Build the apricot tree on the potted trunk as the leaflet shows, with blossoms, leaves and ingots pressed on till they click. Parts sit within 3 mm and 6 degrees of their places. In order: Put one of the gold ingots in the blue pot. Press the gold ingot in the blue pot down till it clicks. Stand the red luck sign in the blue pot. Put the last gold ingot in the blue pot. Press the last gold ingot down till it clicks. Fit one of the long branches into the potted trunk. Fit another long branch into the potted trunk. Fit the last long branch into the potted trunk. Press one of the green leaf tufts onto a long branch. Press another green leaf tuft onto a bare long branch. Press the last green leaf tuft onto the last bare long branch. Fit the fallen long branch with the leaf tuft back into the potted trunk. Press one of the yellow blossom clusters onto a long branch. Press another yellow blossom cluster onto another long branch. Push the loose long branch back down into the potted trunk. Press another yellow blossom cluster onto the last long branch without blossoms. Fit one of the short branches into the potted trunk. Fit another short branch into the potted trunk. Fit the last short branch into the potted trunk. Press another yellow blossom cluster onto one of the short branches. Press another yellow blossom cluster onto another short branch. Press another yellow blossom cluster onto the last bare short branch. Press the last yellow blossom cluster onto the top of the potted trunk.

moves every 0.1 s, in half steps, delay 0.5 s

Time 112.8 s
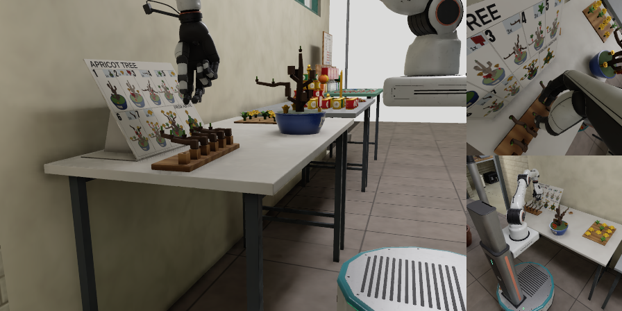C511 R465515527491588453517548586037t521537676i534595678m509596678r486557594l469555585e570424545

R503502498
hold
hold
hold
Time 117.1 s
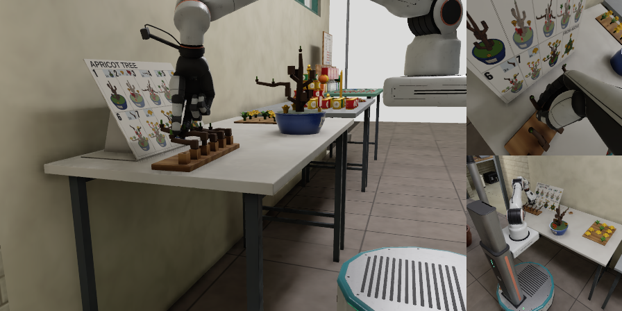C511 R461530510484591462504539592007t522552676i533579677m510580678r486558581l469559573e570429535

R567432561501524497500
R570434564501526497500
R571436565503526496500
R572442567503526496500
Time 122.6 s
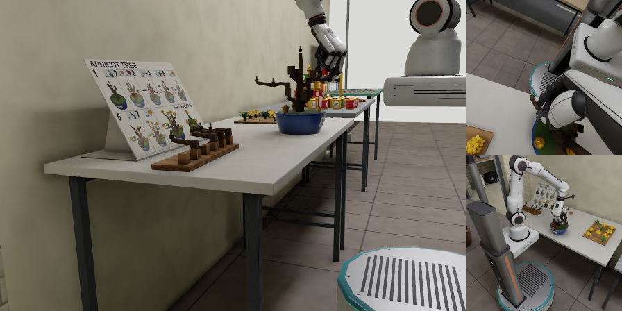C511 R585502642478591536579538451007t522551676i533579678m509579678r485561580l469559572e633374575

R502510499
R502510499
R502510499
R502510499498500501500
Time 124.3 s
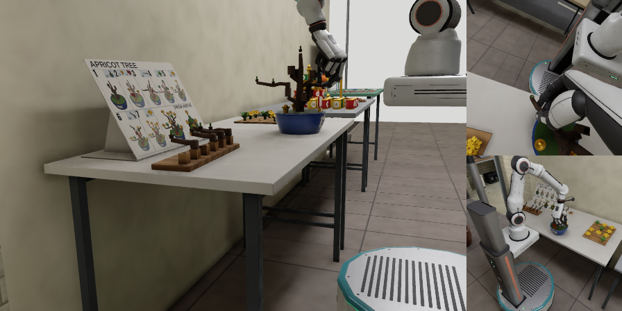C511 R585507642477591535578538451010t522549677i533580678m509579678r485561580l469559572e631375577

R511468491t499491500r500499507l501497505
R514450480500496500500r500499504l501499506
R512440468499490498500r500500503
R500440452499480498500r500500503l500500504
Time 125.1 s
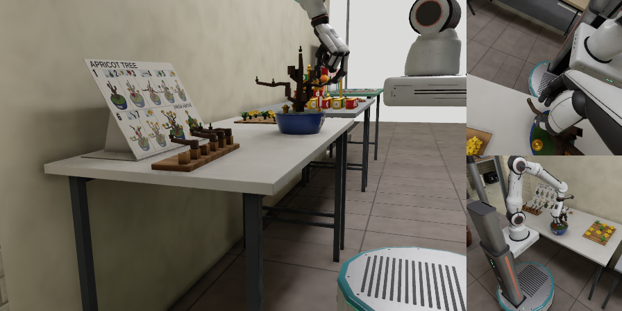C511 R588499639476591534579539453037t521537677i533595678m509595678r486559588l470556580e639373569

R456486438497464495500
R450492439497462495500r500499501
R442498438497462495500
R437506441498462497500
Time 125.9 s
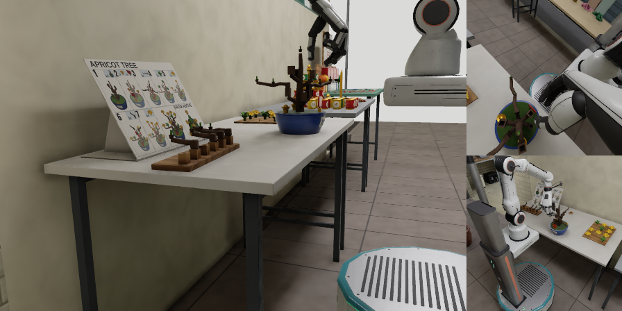C511 R573486611469593518595532499038t521537677i533596678m509595678r486557593l470556585e646372561

R418526440499462498500
R419528442499462498500
R417530443499460498500
R417532446501462497500
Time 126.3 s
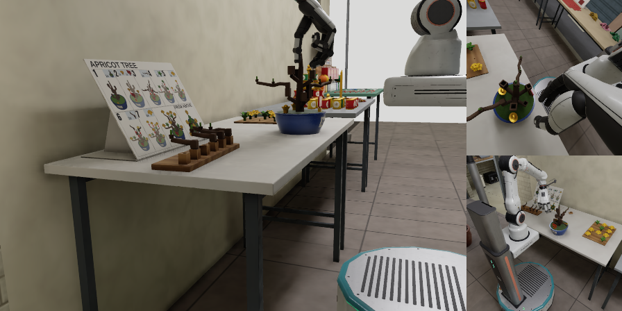C511 R554490595469595507592527529038t521537677i533596678m509595678r486557593l470556585e635373562

R417532450502462499500
R414536454500462500500
R413536455500462500500
R411540456502462499500
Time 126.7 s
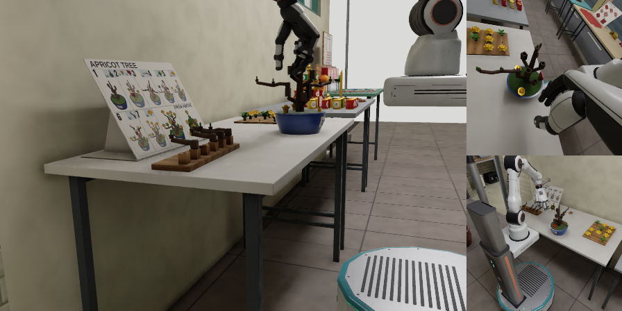C511 R539495583472596500582524552038t521537677i533596678m509595678r486557593l470556585e620377560

R409542457502460499500
R410542459501462502500
R411542460501462502500
R413544460503462501500
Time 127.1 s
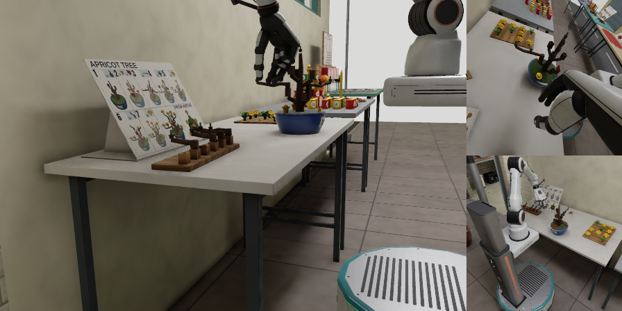C511 R520503572476597494565520573038t521537677i533596678m509595678r486557593l470556585e604384555

R414544461504462503500
R420542465502466503500
R433538471502470503500
R454528480502480503500
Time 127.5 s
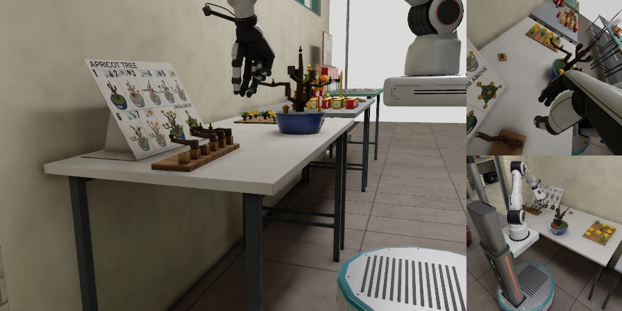C511 R500513561481598490542517589038t521537677i533596678m509595678r486557593l470556585e590396550

R473516488500488504500
R488504495
R498500501499498503500
hold
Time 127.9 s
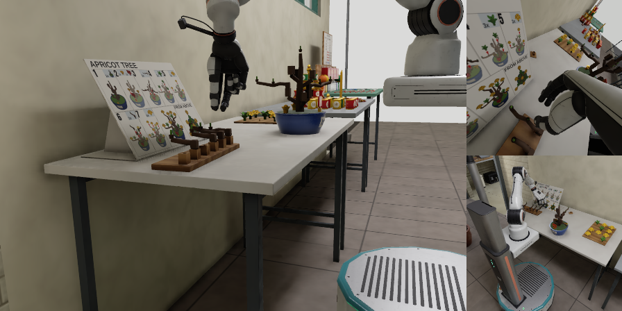C511 R482522552486598488516514598038t521537677i533596678m509595678r486557593l470556585e579409545

hold
hold
hold
hold
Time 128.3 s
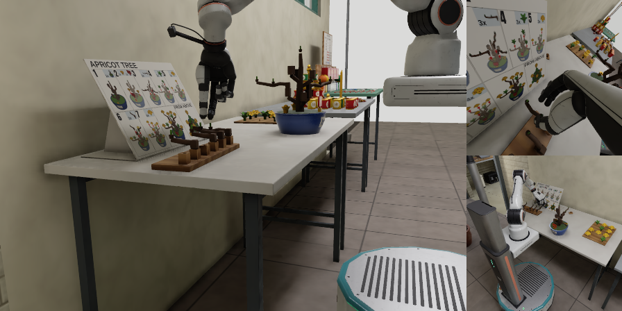C511 R476526549486598488508513599038t521537677i533596678m509595678r486557593l470556585e577412544

R504496503
hold
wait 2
R502518499498500501500t500505500i500496500m500496500
R500536496t500507500i500494500m500494500
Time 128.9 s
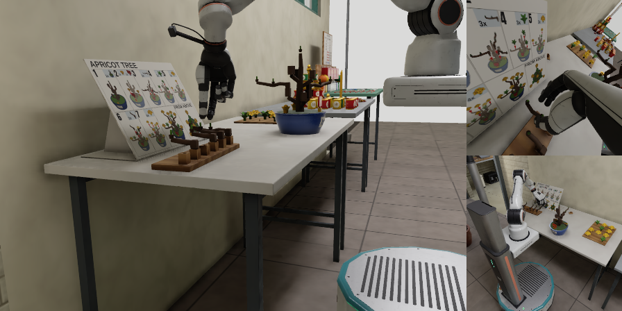C511 R476526550486598488508513599038t521537677i533596678m509595678r486557593l470556585e577411544

R500540496t500507500i500494500m500494500
R500530496499498503500t500506499i500493499m500494499
R501524497t500506500i500494500m500494500
R502520499t500505500i500494500m500495500
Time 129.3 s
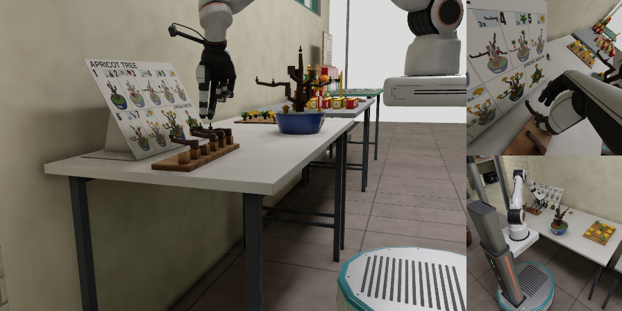C511 R476529549486598487508514599033t521539677i533594678m509593678r486557593l470556585e577412544

R502512499t500504500i500495500m500495500
R502504499t500505500i500494500m500494500
Rt500505500i500494500m500495500
Rt500502499i500499499m500499499
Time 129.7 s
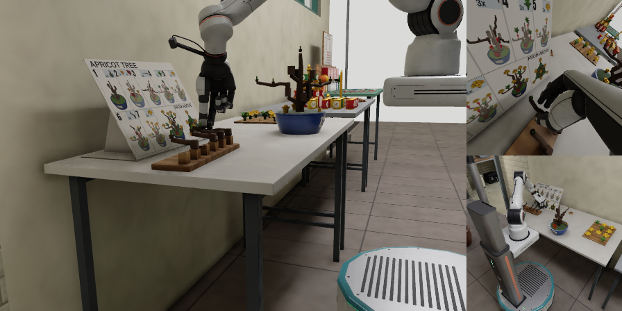C511 R476535548485598487507514599019t521546677i533586678m509586678r486557593l470556585e575415543

R503500501t501506497i499498498m500498498r500500499l500500499
Rt501511496i499496498m500496497r500500496l501500496
Rt501513496i499494498m500494497
Rr500500496l501501496
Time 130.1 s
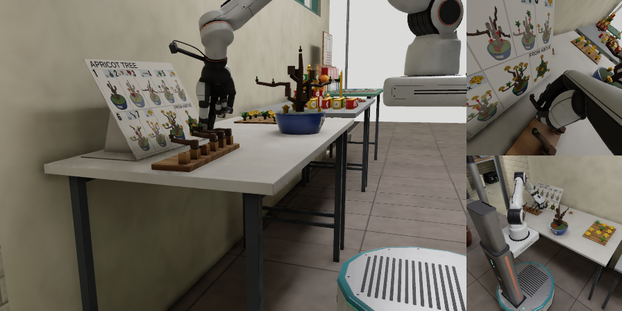C511 R476537548485598487507514599010t521550678i534581679m509581679r486557593l470556585e574416543

R503494501t501514495i499493497m499494497r500500496l501501496
R503480501t502522492i498489496m499490495r500501496
R503466501t502523492i498489496m499489495r500501496l501501497
R503458501r500501496l500501497
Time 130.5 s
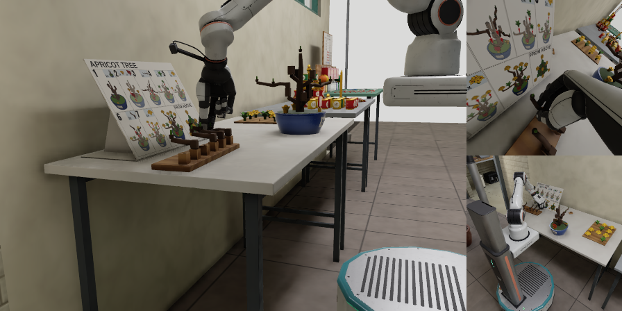C511 R476538548485598487507514599008t522551676i534581678m509581677r486557590l470556582e574417543

R504458503500498500500i497488496r500501496l500501497
R511454508500492500500r500501496l500501497
R522452515499484498500
R534440524499474498500t503523492r499502498l500501498
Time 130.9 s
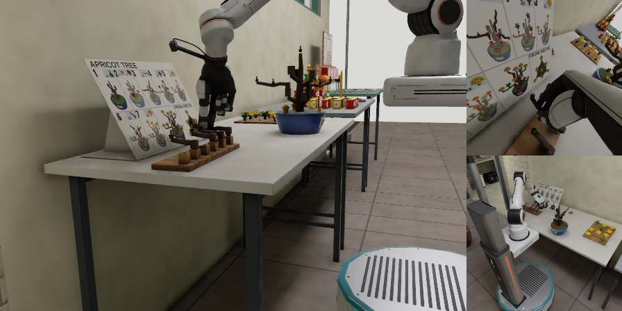C511 R476534548484598487507515599007t521552676i534580678m509581677r486558585l470557577e575414543

R544430533500468500500
R548428537500464500500
R548432537499464498500
R549434541499464498500
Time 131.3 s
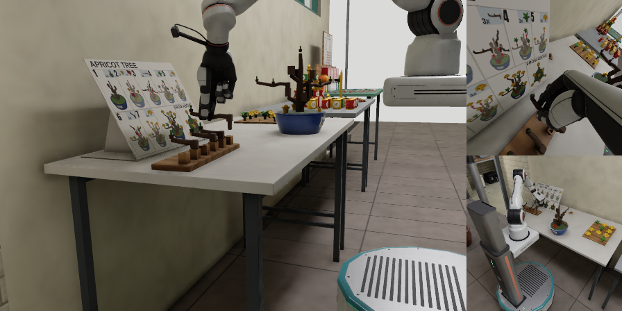C511 R478524550486598486500515599007t521552676i533580678m509580677r486559581l469558574e580407545

R549438541500464500500
R550444543502466499500
R547448542502466499500
R544452542499464498500
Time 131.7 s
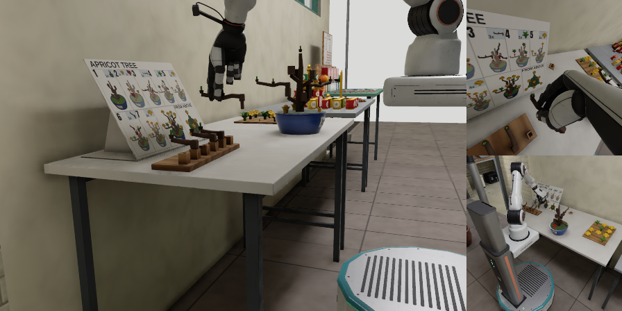C511 R488509557490598482474515595007t521552676i533580678m509580677r486560580l469559573e596390552

R546456541499464498500
R544462537499464498500
R544466533500464500500
R542472529498464501500
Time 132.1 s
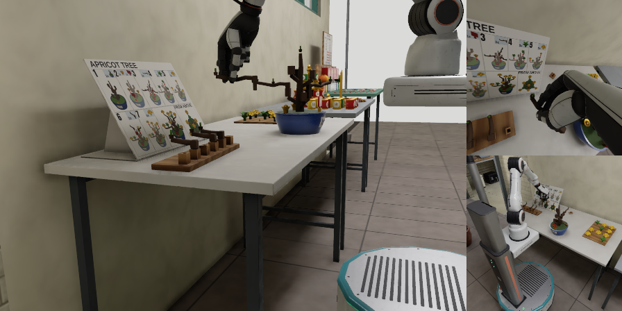C511 R498497566495598481449514585007t521552676i533580678m509580677r486560580l469559573e613380558

R542478522497464499500
R542484518499464498500
R540486514500464500500
R543492510499464498500
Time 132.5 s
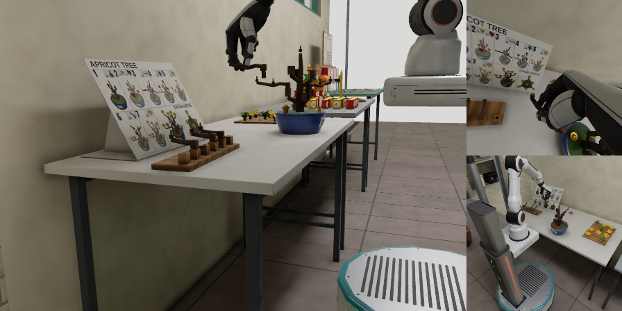C511 R508489574501598481427514567007t521552676i533580678m509580677r486560580l469559573e627375562

R544498509499464498500
R549504509498464501500
R554508511498466501500
R560512512499466498500
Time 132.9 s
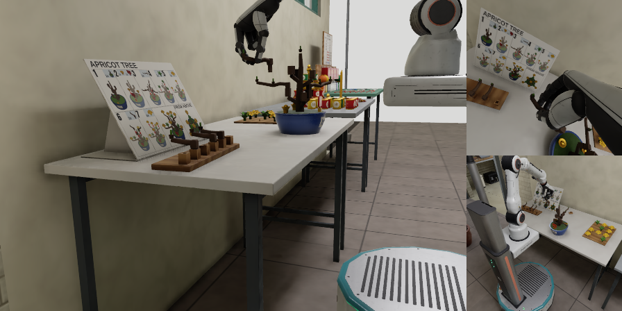C511 R517485578507598482411514544007t521552676i533580678m509580677r486560580l469559573e636373563

R565518514499464498500
R572524517497464499500
R579528522497462499500
R583532529499462498500
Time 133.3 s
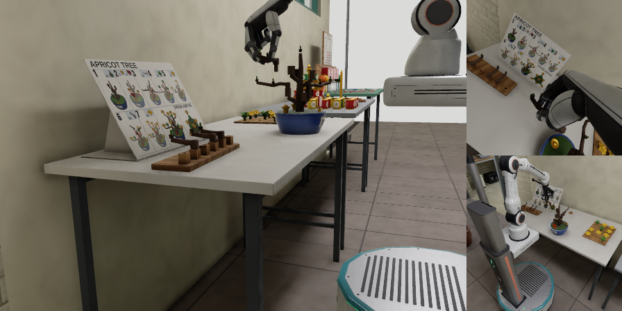C511 R528486581511598485403514519007t521552676i533580678m509580677r486560580l469559573e642372563

R581534534499464498500
R575534536498466497500
R564530535498470497500
R543522528500480496500
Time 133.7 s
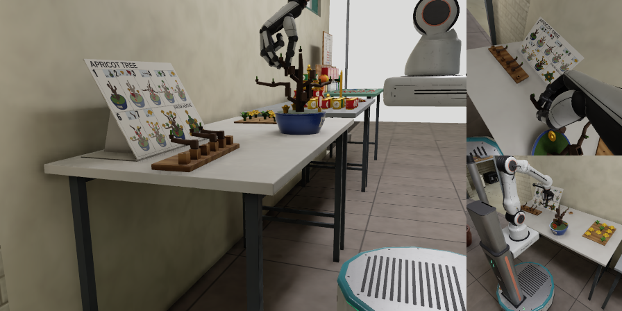C511 R543491585514598488401513491007t521552676i533580678m509580677r486560580l469559573e646372562

R528514521501488497500
R513506511501494497500
hold
hold
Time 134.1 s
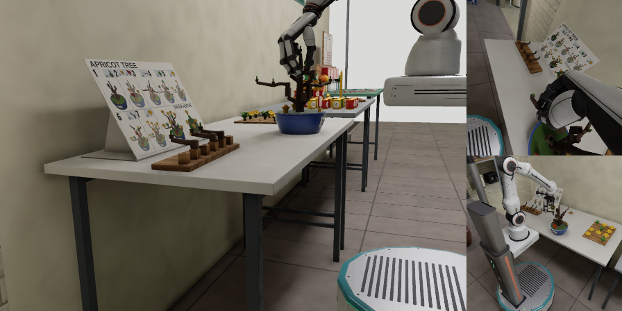C511 R559498592516598492407512467007t521552676i533580678m509580677r486560580l469559573e645372564

R502500499
hold
R502500499500498500500
R503502498498498501500
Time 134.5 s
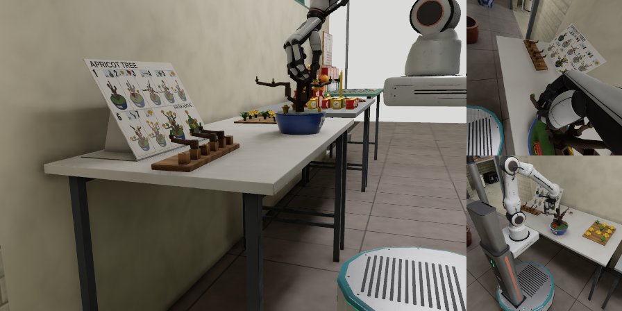C511 R563500595517598493409513462007t521552676i533580678m509580677r486560580l469559573e644372565

R505508497494502501500
R507514496494502501500
R504518500
R503514501
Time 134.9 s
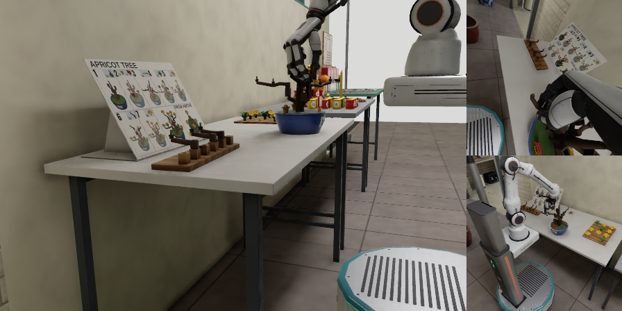C511 R563500595518598493409514461007t521552676i533580678m509580677r486560580l469559573e643372565

hold
hold
Rt502522492r500501499
hold
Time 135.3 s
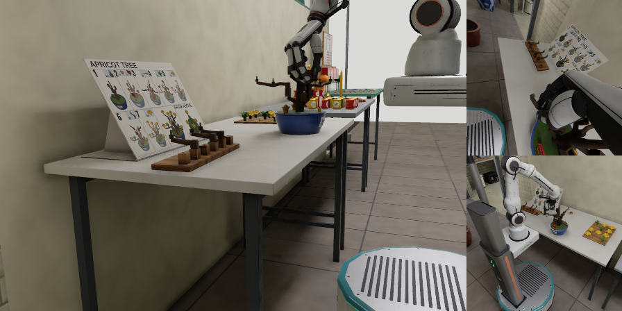C511 R564503595517598490409512461007t521552676i533580678m509580677r486560580l469559573e642372567

hold
R500500500
R499500498
hold
R500500500
hold
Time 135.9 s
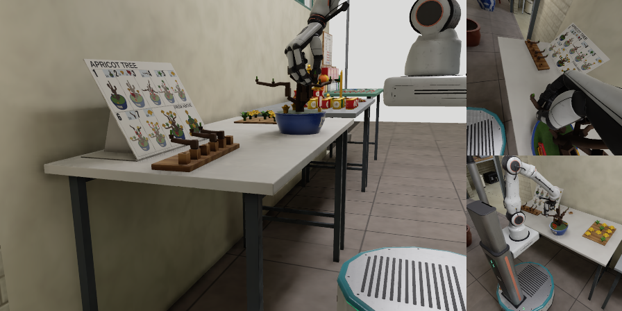C511 R564504595517598490409512461007t521552676i533580678m509580677r486561579l469559572e641372567

hold
R503500501498500501500
R503504501
R501508502
R500510500497500499500
R500510500
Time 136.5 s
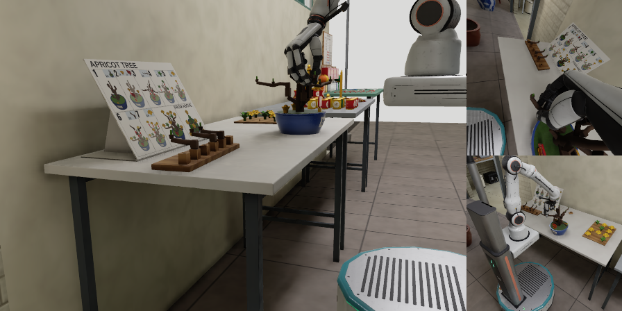C511 R563504594517598490409512461007t521552676i533580678m509580677r486561579l469559572e641372568

R502510499
R502510499
R502510499503500501500
R502510499505500502500
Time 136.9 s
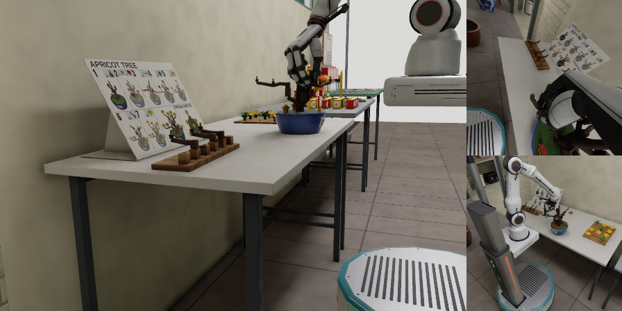C511 R563506594517598488409511461007t521552676i533580678m508580677r486561579l469559572e639373569

R501508497505500502500
R502504499
hold
hold
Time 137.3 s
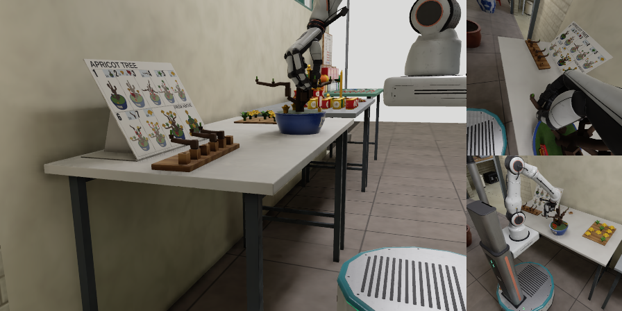C511 R563509595517598489409512461007t521552676i533580678m508580677r486561579l469559572e638373570

hold
Rt501511497i499494498m500495498
R500498500t501500500i500499500m500499500
Rt500499500i500501500m500501500
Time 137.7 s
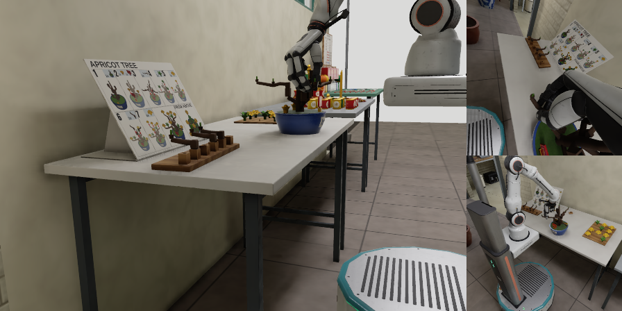C511 R564510594517598491409512461007t521552676i533580678m508580677r486561579l469559572e638373570

Rt500499500i500502500m500502500
R502498499t500499500i500502500m500502500
Rt500498500i500503500m500503500
R502496499t500491500i500509500m500508500r500500504l501498504
R500482500t500486500i500514500m500514500r500498505l500498504
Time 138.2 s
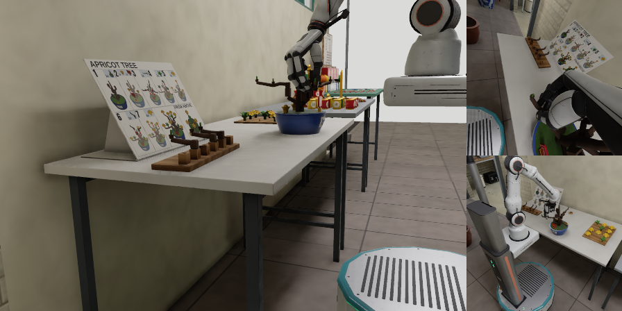C511 R563510594517598491409512461010t521550677i533581678m509581678r486561579l469559572e638373570

R496464500500502500500t500483500i500517500m500517500r500497510l501498508
R492434502500504500500t500482500i500517500m500518500l501498506
R491410508500508500500t500485500i500516500m500516500r500500505l500500504
R491402525500516500500t500490500r500500503l500500502
